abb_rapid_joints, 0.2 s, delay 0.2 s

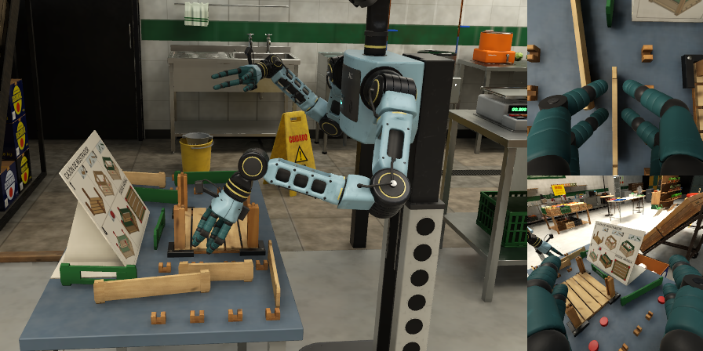R joints -12 37 42 128 -75 69 -123, 439 -302 375, 69 70 -16, 70 -71 -7, 112, tips 19 -66 131, 19 66 131, -19 66 131, -19 -66 131. L joints 10 44 -6 103 -141 74 -77, 542 369 106, 51 -1 -86, -2 -100 0, 15, tips 19 16 131, 19 -15 131, -19 -15 131, -19 15 131. Torso joints 761. Base. Camera 562 1614 665, -12 -95 -30, -99 12 2
T_ROB_R: MoveAbsJ [-12.0,37.0,42.3,127.6,-75.1,68.5,-123.5], vmax, fine, tool0;
T_ROB_R: g_MoveTo 111.7;
T_ROB_R: Set_thumb [18.6,-65.8,131.2];
T_ROB_R: Set_index [18.6,65.7,131.2];
T_ROB_R: Set_middle [-18.6,65.7,131.2];
T_ROB_R: Set_ring [-18.6,-65.7,131.2];
T_ROB_L: MoveAbsJ [9.6,43.8,-6.0,103.3,-140.6,74.5,-77.3], vmax, fine, tool0;
T_ROB_L: g_MoveTo 14.9;
T_ROB_L: Set_thumb [18.6,15.7,131.3];
T_ROB_L: Set_index [18.6,-15.4,130.8];
T_ROB_L: Set_middle [-18.6,-15.4,130.8];
T_ROB_L: Set_ring [-18.6,15.3,130.8];
Set_torso [761.0];
Set_base [0.0,0.0,0.0];

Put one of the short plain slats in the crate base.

T_ROB_R: MoveAbsJ [-12.0,37.0,42.3,127.5,-75.0,68.6,-123.6], vmax, fine, tool0;
T_ROB_L: MoveAbsJ [10.8,43.3,-7.1,102.2,-141.7,75.0,-76.3], vmax, fine, tool0;
T_ROB_L: g_MoveTo 15.3;
T_ROB_L: Set_thumb [18.6,15.9,131.4];
T_ROB_L: Set_index [18.6,-15.6,131.2];
T_ROB_L: Set_middle [-18.6,-15.6,131.2];
T_ROB_L: Set_ring [-18.6,15.6,131.2];
